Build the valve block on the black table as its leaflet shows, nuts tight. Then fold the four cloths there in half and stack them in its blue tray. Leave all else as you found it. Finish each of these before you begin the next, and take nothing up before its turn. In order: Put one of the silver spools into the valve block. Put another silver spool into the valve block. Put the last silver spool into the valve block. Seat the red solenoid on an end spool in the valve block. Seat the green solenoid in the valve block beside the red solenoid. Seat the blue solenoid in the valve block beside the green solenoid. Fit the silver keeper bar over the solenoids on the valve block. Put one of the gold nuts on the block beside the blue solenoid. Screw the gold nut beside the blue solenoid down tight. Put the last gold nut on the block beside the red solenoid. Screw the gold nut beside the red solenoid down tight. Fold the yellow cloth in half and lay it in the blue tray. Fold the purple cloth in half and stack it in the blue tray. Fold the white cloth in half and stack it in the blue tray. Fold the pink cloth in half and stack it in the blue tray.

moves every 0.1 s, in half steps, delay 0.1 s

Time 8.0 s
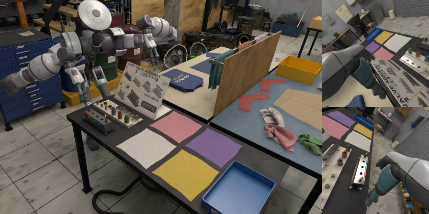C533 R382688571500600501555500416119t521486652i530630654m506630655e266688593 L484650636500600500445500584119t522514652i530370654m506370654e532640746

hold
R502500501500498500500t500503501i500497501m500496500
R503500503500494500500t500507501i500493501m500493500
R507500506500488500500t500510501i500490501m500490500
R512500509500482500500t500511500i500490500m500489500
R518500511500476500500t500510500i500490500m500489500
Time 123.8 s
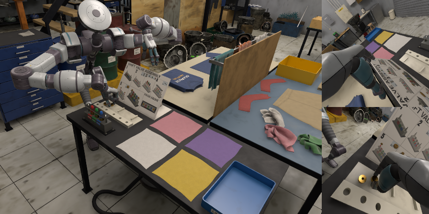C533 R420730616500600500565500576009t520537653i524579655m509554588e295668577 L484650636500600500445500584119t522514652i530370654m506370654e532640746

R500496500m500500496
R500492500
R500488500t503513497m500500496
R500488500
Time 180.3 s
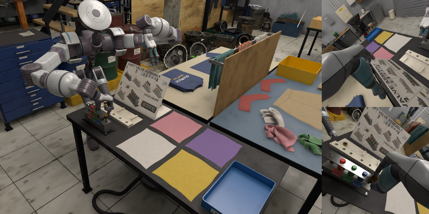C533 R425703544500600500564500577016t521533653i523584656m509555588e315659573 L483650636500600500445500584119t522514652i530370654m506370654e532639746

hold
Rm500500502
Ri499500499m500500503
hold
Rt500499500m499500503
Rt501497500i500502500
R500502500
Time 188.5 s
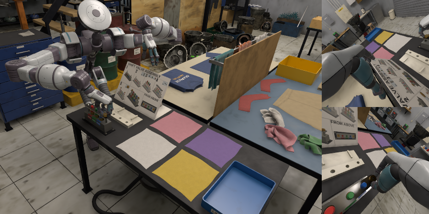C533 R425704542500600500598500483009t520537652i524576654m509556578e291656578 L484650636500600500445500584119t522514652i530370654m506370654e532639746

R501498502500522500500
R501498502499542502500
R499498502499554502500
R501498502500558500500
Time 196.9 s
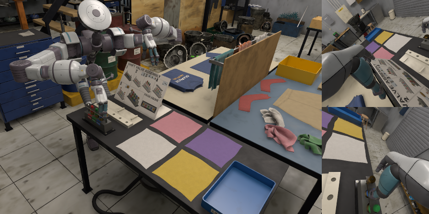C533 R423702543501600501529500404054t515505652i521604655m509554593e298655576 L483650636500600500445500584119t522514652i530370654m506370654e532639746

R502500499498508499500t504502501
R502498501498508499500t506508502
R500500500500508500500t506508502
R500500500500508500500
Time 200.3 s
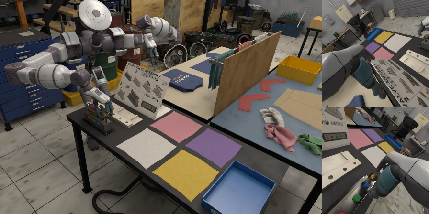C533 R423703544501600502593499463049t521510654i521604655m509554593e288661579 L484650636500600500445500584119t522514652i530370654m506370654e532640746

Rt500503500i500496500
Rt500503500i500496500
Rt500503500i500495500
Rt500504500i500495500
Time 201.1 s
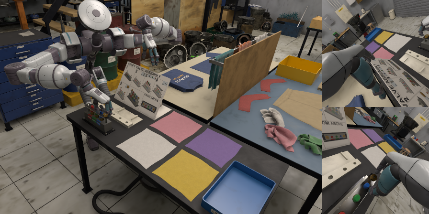C533 R423703544501600502593499463035t521518654i522593655m509554593e288661579 L484650636500600500445500584119t522514652i530370654m506370654e532640746

Rt500504500i501494500
Rt500505500i501494500
Rt500505500i500494500
Rt500505500i500499500
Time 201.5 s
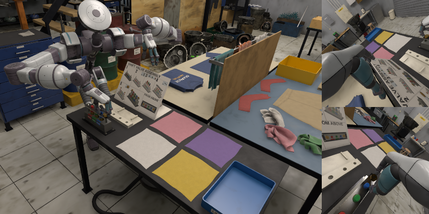C533 R423703544501600502593499463027t521523654i523587655m509554593e288661579 L484650636500600500445500584119t522514652i530370654m506370654e532640746

Rt500506500
Rt500506500
Rt500506500
Rt500506500
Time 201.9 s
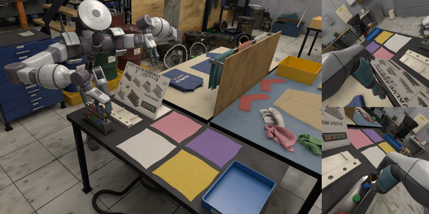C533 R423703544501600502593499463020t521530654i522587655m509555593e288661579 L484650636500600500445500584119t522514652i530370654m506370654e532640746

Rt500506500
Rt500505500
Rt500505500
Rt500505500
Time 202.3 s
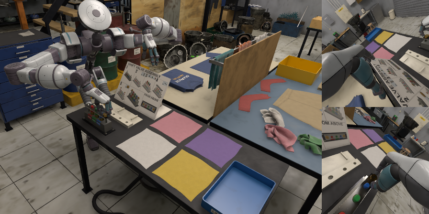C533 R423703544501600502593499463013t521537654i522587655m509555593e288661579 L484650636500600500445500584119t522514652i530370654m506370654e532640746

Rt500505500
Rt500505500
Rt500505500
Rt500505500
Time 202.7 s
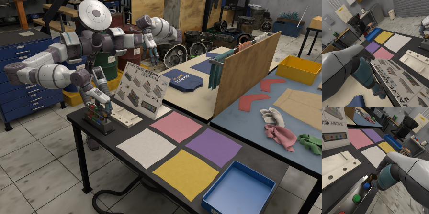C533 R423703544501600502593499463008t522543654i522587655m509555593e288661579 L484650636500600500445500584119t522514652i530370654m506370654e532640746

Rt500502499i500496499
Rt500506497i501492498m500500498
Rt501509496i502488497m500499496
Rt501510497i502488498
Rm500500496
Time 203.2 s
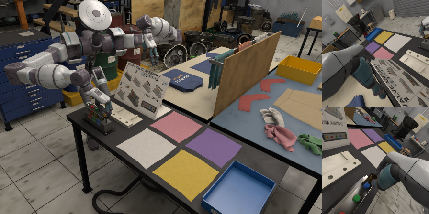C533 R423703543501600502593499463005t522544653i523585654m509554590e288661579 L484650636500600500445500584119t522514652i530370654m506370654e532640746

Rm500500496
Rm500500496
Rm500500496
hold
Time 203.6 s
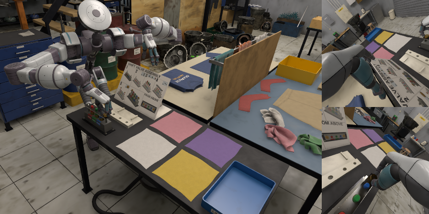C533 R423703543501600502593499463005t522544653i523585655m509554585e288661579 L484650636500600500445500584119t522514652i530370654m506370654e532640746

Rm500500496
hold
Rm500501497
hold
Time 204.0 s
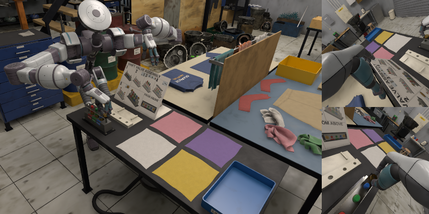C533 R423703543501600502593499463005t522544653i523585655m509554580e288661579 L484650636500600500445500584119t522514652i530370654m506370654e532640746

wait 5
R500500500500502500500
R500500500500510500500
R500500500500518500500
R498500499500524500500
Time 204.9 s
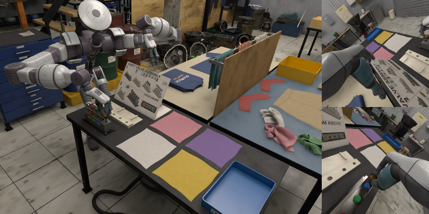C533 R423703544502600502591499459006t521544653i523585655m509555580e288661579 L484650636500600500445500584119t522514652i530370654m506370654e532640746

R498500499500524500500
R500500500500524500500
R500500500499524502500
R500500500499524502500
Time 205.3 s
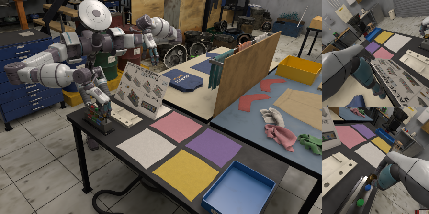C533 R423703544502600502583499445006t520544653i524585655m509555580e288661579 L484650636500600500445500584119t522514652i530370654m506370654e532640746

R499500502500522500500t503509497i500491498m500501499
R499500502500522500500t503510497i501490498
R501500502500522500500i501491498
R502500501500524500500i501490498
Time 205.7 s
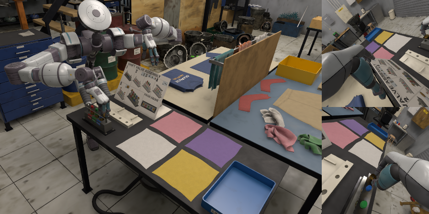C533 R422703543502600502573500432004t521545653i523583655m509556579e288661579 L483650636500600500445500584119t522514652i530370654m506370654e532640746

R502500501500524500500t503510497i501491498
R502500501499522502500
R501500502499522502500
R502500501500524500500
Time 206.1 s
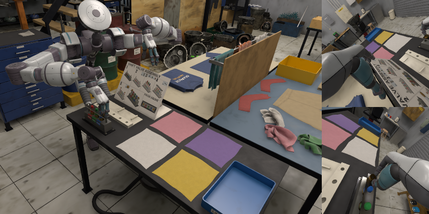C533 R422703543502600501561500421004t520545653i523582654m509556579e290661578 L483650636500600500445500584119t522514652i530370654m506370654e532640746

R502500501500524500500
R501500502500522500500
R501500502499522502500
R502500501499524502500t506511497
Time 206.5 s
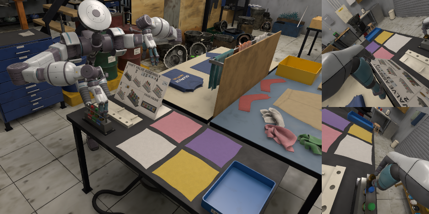C533 R422703544502600501548500412003t519545653i523582654m509556579e293661577 L483650636500600500445500584119t522514652i530370654m506370654e532640746

R502500501500524500500
R502500501500522500500
R504500501500522500500i500495499
R502500501499522502500
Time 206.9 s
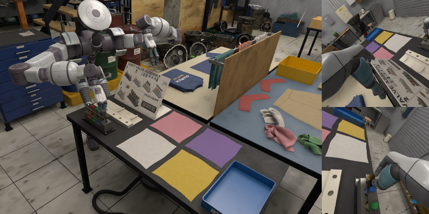C533 R421702544502600501533500405000t520547652i523579654m509556579e296661577 L483650636500600500445500584119t522514652i530370654m506370654e532640746

R501502502499520502500t505507498i500499500
R502502501t502504499m500499502
R502502499500504500500m500499504
R504502499i500498499m500499504
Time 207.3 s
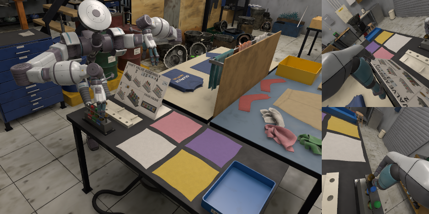C533 R421702544502600500522500402000t520548652i523578654m509555580e299661576 L483650636500600500445500584119t522514652i530370654m506370654e532640746

Rt502505499i500497499
Re508538500
Rt503498501i500503501m500500502e514576502
Rt502478502i498517502m500500506e524596504
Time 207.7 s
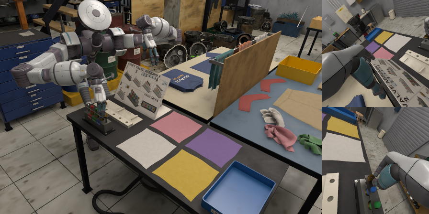C533 R421702544502600500522500402000t519549652i524577653m509555583e299663576 L483650636500600500445500584119t522514652i530370654m506370654e532640746

Rt503466502i498528501e527596507
Rt502467501i498525500m500501505e532594511
Rt499466499m500500505
Rt498476497
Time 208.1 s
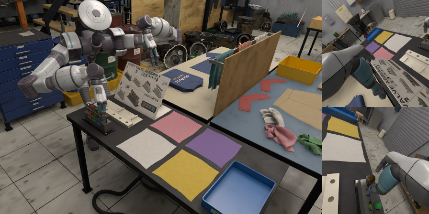C533 R422702544502600501522500402043t522517654i521605655m509555589e304682577 L484650636500600500445500584119t522514652i530370654m506370654e532640746

Rt499493499
Rt500503500
hold
hold
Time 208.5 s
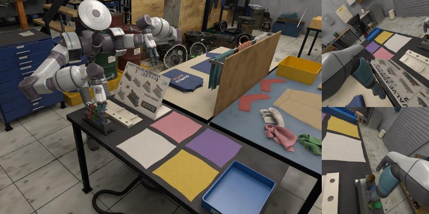C533 R422703544502600500522500402055t521506653i521608655m509555593e305684578 L483650636500600500445500584119t522514652i530370654m506370654e532640746

hold
hold
R498494499
R498488499
R500478500
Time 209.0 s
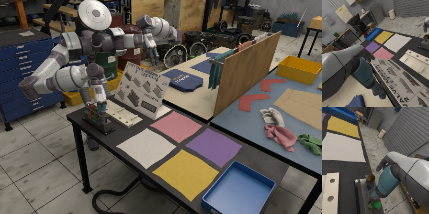C533 R421702544502600500522500402053t521507653i521608655m509555593e305684578 L484650636500600500445500584119t522514652i530370654m506370654e532640746

R502474501
R500476500
R500484500
R500492500
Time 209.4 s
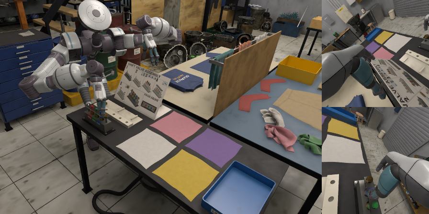C533 R422697544502600500522500402053t521507653i521608655m509555593e306682577 L484650636500600500445500584119t522514652i530370654m506370654e532640746

R500496500
hold
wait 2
R500500500500496500500t500505500i500497500
R500500500500492500500t500508500i500493500
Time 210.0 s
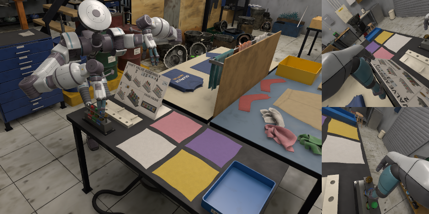C533 R422697544502600500522500402053t521507653i521608655m509555593e306682577 L484650636500600500445500584119t522514652i530370654m506370654e532640746

R502500501500484500500t500511500i500490500
R502500501500476500500t500511500i501489500
R502500499500470500500t500511500i501490500
R504500499500466500500t500509500i500495500
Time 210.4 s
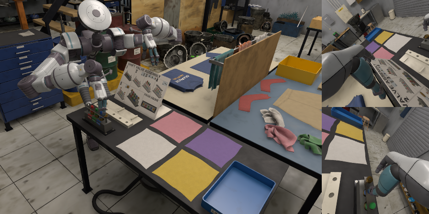C533 R422696544502600500534500406035t522520653i522596655m509555593e304682577 L484650636500600500445500584119t522514652i530370654m506370654e532640746

R504502501500464500500t500502500i500495500
R502502501500462500500t500501500
R502500499500462500500t500499500i500498500
R502498499499464498500t500504499i501495499m500500499
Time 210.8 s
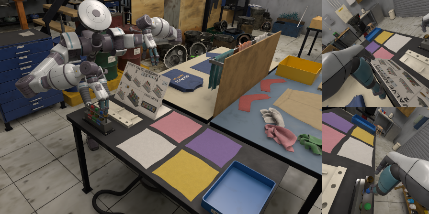C533 R422697544500600500557500418027t521525653i522590655m509555593e300682578 L484650636500600500445500584119t522514652i530370654m506370654e532640746

R504500501501464498500t500501500i500499500m500500501
R502502501501464498500t500502500i500497500m499500500e482496504
R502500499500462500500t500506499i500494499m500500497
R502500499500462500500t500499500i500501500m500500501
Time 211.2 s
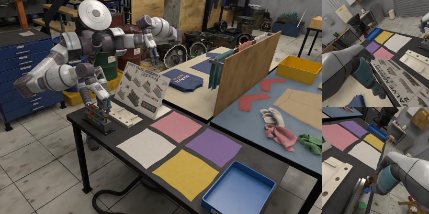C533 R423697544501600500576500435024t522527653i522588655m508554593e297683579 L484650636500600500445500584119t521514652i530370654m506370654e532640746

R504500501500464500500t500499501m500500501
R502500501500464500500
R502500499501464498500
R502502499502464499500
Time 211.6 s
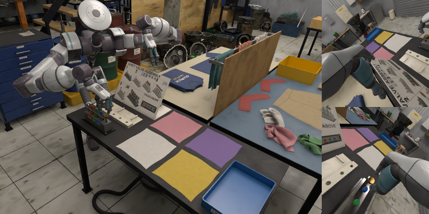C533 R424696544500600500590500457024t521527653i522589655m508554593e296682579 L484650636500600500445500584119t522514652i530370654m506370654e532640746

R502502501502464501500
R502500501500462500500
R502500501500462500500
R502500499500464500500
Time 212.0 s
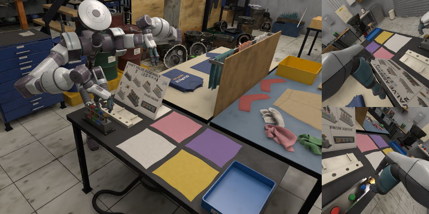C533 R424697544501600500598499483024t521527654i522589655m508554593e298683579 L484650636500600500445500584119t522514652i530370654m506370654e532640746

R502500499499464502500e520496495
R500500500499464502500
R500500500500464500500
R500502500500464500500
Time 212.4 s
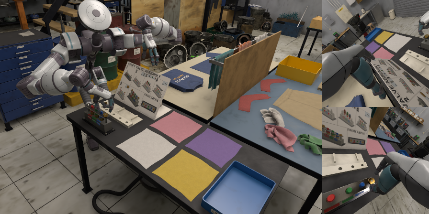C533 R424697544500600500600500508024t521527654i522589655m508554593e302683578 L484650636500600500445500584119t522514652i530370654m506370654e532640746

R502502499500464500500
R502500501499462502500
R502500501501462502500
R502500501501464502500
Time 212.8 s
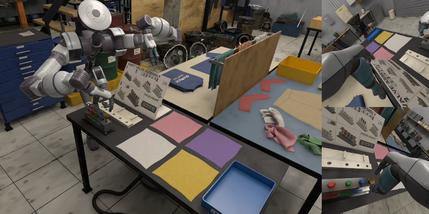C533 R425697544501600500594500534024t521527654i522589655m508554593e307684577 L483650636500600500445500584119t522514652i530370654m506370654e532640746

R501502498499464502500
R500502500499464502500e533490494
R500506500499464502500
R500510500500464500500
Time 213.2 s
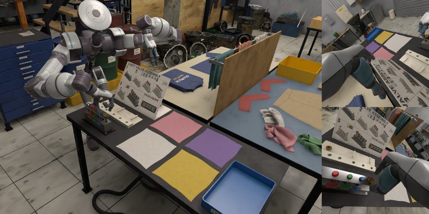C533 R425697544500600500582500557024t521527654i522589655m508554593e315683576 L484650636500600500445500584119t522514652i530370654m506370654e532640746

R500512500500466500500
R500512500501472502500
R500508500501480502500
R500506500499488502500
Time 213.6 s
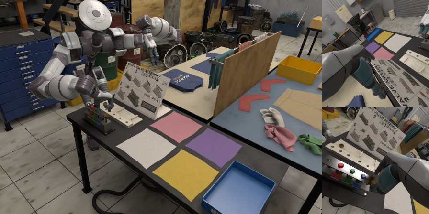C533 R425700544500600500568500573024t521527654i522589655m508554593e321683575 L484650636500600500445500584119t522514652i530370654m506370654e532640746

R500502500499494502500
hold
R500498500500500500500
hold
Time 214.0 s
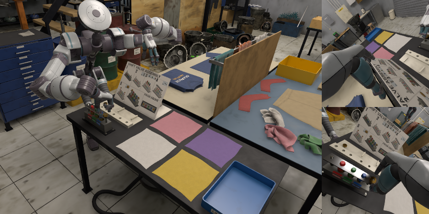C533 R425700544500600500565500576024t521527654i522589655m508554593e323682575 L484650636500600500445500584119t522514652i530370654m506370654e532640746

R500500500
Re495484497
Re485466494
Re477452492
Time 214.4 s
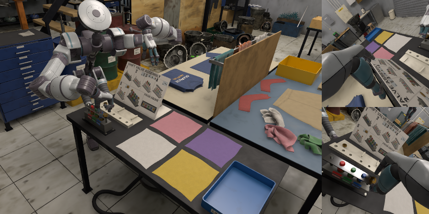C533 R425700544500600500565500576024t521527654i522589655m508554593e323682575 L484650636500600500445500584119t522514652i530370654m506370654e532640746

Re475448493
Re479448494
Re483448495
Re485450496
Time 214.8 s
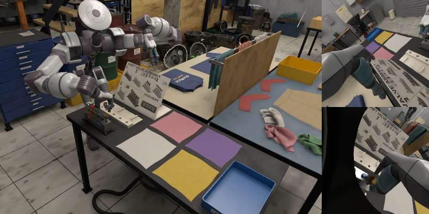C533 R425700544500600500565501576024t521527654i522589655m508554593e318671574 L484650636500600500445500584119t522514652i530370654m506370654e532640746

R500500500e484450498
Re490450497
Re490454499
hold
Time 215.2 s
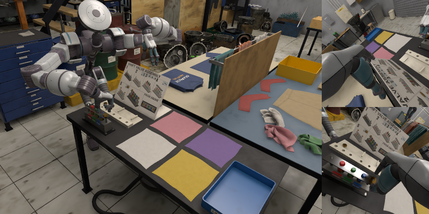C533 R425700544500600500565500576024t521527654i522589655m508554593e316661573 L484650636500600500445500584119t522514652i530370654m506370654e532640746

hold
hold
hold
R500502500
R500504500
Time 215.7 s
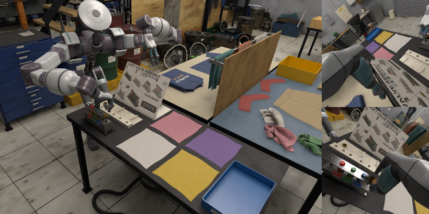C533 R425700544500600500565500576024t521527654i522589655m508554593e315658573 L484650636500600500445500584119t522514652i530370654m506370654e532640746

R500506500
R500508500
R500512500
R500512500
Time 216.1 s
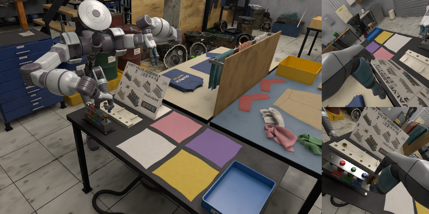C533 R425701544500600500565500576024t521527654i522589655m508554593e315659573 L484650636500600500445500584119t522514652i530370654m506370654e532640746

R500510500
hold
hold
hold
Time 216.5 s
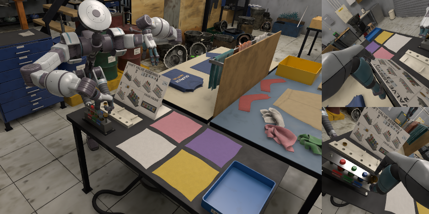C533 R425703544500600500565500576024t521527654i522589655m508554593e315660573 L484650636500600500445500584119t522514652i530370654m506370654e532640746

Rt500503500i500499500
Rt500506500i500496500
Rt500506500
Rt500506500i500496500
Rt500505500i501496500
Rt500504500i501496500
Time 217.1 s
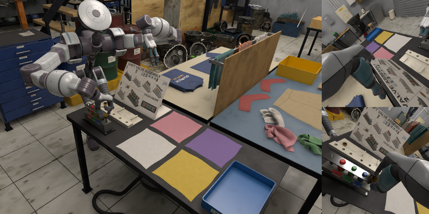C533 R425703544500600500565500576016t522533654i523585655m508554593e315660573 L484650636500600500445500584119t522514652i530370654m506370654e532640746

Rt499505499i500496500
Rt500500499i500496500
Rt500502500i500499500
Rt500505499i500496499m500500499
R500502500t501510498i501493498m500499496
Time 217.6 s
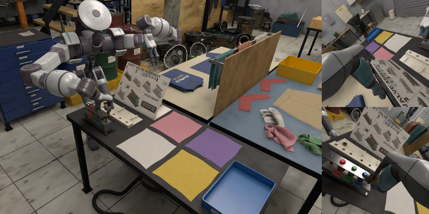C533 R425703544500600500565500576012t521536653i523582655m508554593e315660573 L484650636500600500445500584119t522514652i530370654m506370654e532640746

hold
Rt501510498i501493498m500500496
Rt501509498m500500496
Rm500500496
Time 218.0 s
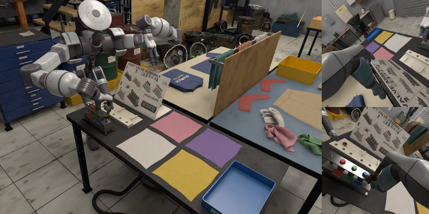C533 R425703544500600500565500576010t521537653i523581654m509554588e315660573 L483650636500600500445500584119t522514652i530370654m506370654e532640746

Rm500500496
hold
Rm500500496
hold
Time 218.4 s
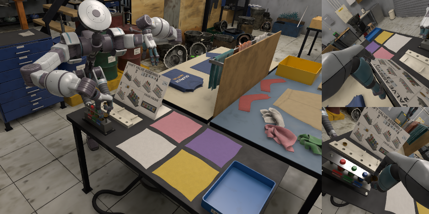C533 R425703544500600500565500576010t521537653i523581654m509554584e315660573 L483650636500600500445500584119t522514652i530370654m506370654e532640746

Rm500500497
Rm500501498
hold
Rm500502498
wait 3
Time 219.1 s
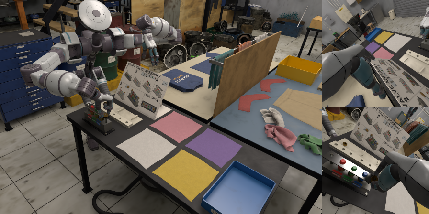C533 R425703544500600500565500576011t521537653i523581654m509556578e315660573 L483650636500600500445500584119t522514652i530370654m506370654e532640746

Rt501507498m500500501
Rt500498500i500502500m500500502
Rt499495500i500505500m500500503
Rt494497500i505504500m500500503
Rt487501500i512499500m500500503
Rt483507500i516493500m500499503
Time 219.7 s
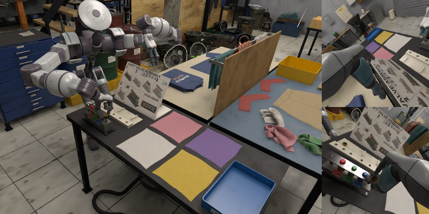C533 R425703544500600500565500576017t518534653i526585654m509556582e315660573 L484650636500600500445500584119t522514652i530370654m506370654e532640746

Rt486509500i514491500
Rt494510500i506492500m500500502
Rt503510500i499491499
Rt508511499i494490498
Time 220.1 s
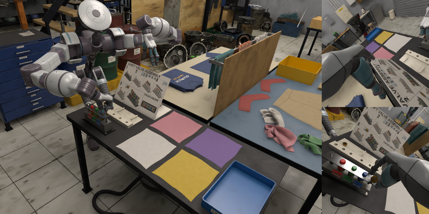C533 R425703544500600500565500576002t502543654i542575655m509556584e315660573 L484650636500600500445500584119t522514652i530370654m506370654e532640746

Rt510507500i495493498m500500501
Rt509505500
Rt509504499i496496498m500500501
Rt510504499i494497498
